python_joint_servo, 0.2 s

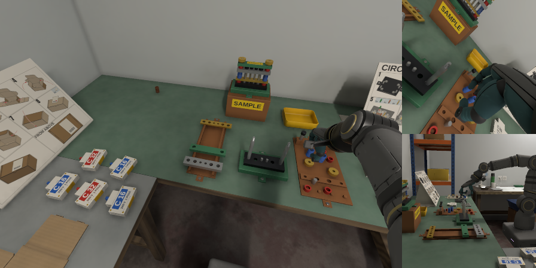R joints 7 -14 -4 117 8 39 -15, 447 -47 926, 3 -2 -100, 100 -1 3, 12, tips 14 22 91, 14 57 91, 5 36 62. Torso joints 368. Base. Camera 19 178 1345, 71 17 -69, 23 -97 0
arm.servo_j([0.114, -0.238, -0.074, 2.045, 0.133, 0.674, -0.267])
arm.gripper.move(0.012)
arm.move_thumb(0.014, 0.022, 0.091)
arm.move_index(0.014, 0.057, 0.091)
arm.move_middle(0.005, 0.036, 0.062)
torso.move(0.368)
base.move(0.000, 0.000, 0.000)

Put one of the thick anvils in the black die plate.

arm.servo_j([0.100, -0.181, -0.248, 2.119, 0.328, 0.610, -0.555])
arm.move_thumb(0.014, 0.021, 0.091)
